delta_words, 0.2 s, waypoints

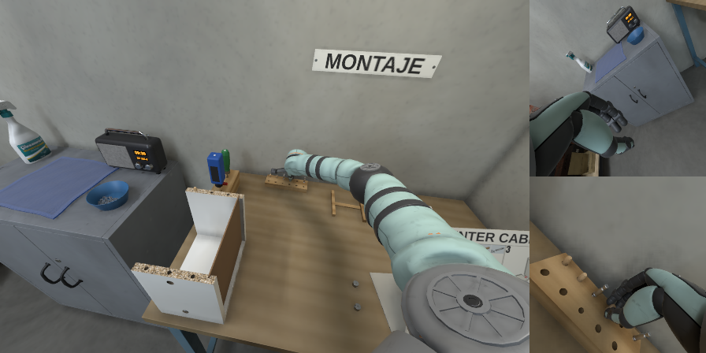R 128 550 702, 3 99 13, 17 -13 98, 2, tips 13 33 104, 20 48 105, 5 47 105. L -744 337 -110, -1 100 -1, 19 -1 -98, 16, tips 12 -25 105, 20 -54 105, 5 -54 105. Base. Head -30 35. Camera 584, 2 61 79, 100 -3 0

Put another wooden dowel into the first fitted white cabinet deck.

R right 0 close 2t500502499i500498499m500499500 L right 0 close 1t500500500i500500500m500500500 B500500500 E500500
